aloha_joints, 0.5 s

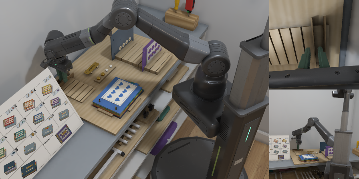R joints -59 67 46 0 68 -61, 475 554 858, 0 -1 -100, 87 50 -1, 17. Torso joints 474. Base. Camera -764 841 1961, 63 -35 -69, -49 -87 -1
[-1.022, 1.169, 0.798, -0.002, 1.181, -1.067, 0.16, 0.474, 0.000, 0.000, 0.000]

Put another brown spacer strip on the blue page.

[-1.022, 1.187, 0.804, -0.001, 1.151, -1.067, 0.16, 0.474, 0.000, 0.000, 0.000]
